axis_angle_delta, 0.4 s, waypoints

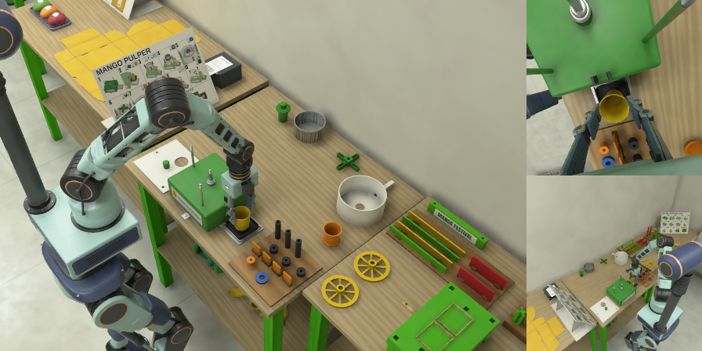R 412 -157 857, 0 0 -100, 100 -3 0, 55. Base. Camera -288 -1111 2264, 44 53 -72, 77 -64 0

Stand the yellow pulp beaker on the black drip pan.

position: 0.0 0.0 -0.8; rotation: 0.76 -0.07 0.65 0.7; gripper: 4.6
base: -0.1 0.0 0.0
